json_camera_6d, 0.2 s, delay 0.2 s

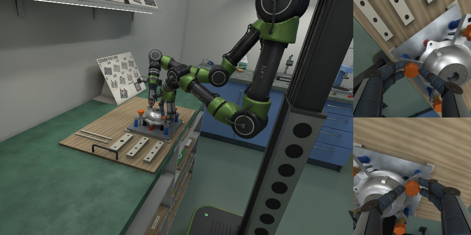R -136 -81 1214, -12 90 42, -5 -43 90, 29, tips 0 -25 145, 12 21 146, -12 22 147. L -53 -5 1071, -11 90 41, -53 -40 74, 29, tips 0 24 145, 12 -22 146, -12 -22 146. Base. Camera 560, 12 -90 -41
{"right": {"position": [-0.136, -0.081, 1.214], "rotation": [-0.991, -0.091, -0.094, -0.046, -0.431, 0.901], "gripper": 0.029, "thumb": [0.000, -0.025, 0.145], "index": [0.012, 0.021, 0.146], "middle": [-0.012, 0.022, 0.147]}, "left": {"position": [-0.053, -0.005, 1.071], "rotation": [-0.838, 0.139, -0.527, -0.534, -0.403, 0.743], "gripper": 0.029, "thumb": [0.000, 0.024, 0.145], "index": [0.012, -0.022, 0.146], "middle": [-0.012, -0.022, 0.146]}, "base": [0.000, 0.000, 0.000]}

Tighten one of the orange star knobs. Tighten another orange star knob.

{"right": {"position": [-0.137, -0.081, 1.214], "rotation": [-0.867, -0.296, 0.401, 0.485, -0.318, 0.815], "gripper": 0.009, "thumb": [0.000, -0.003, 0.136], "index": [0.012, 0.003, 0.140], "middle": [-0.012, 0.003, 0.140]}, "left": {"position": [-0.052, -0.005, 1.071], "rotation": [-0.993, -0.099, -0.057, -0.010, -0.417, 0.909], "gripper": 0.009, "thumb": [0.000, 0.002, 0.137], "index": [0.012, -0.004, 0.140], "middle": [-0.012, -0.005, 0.141]}, "base": [0.000, 0.000, 0.000]}
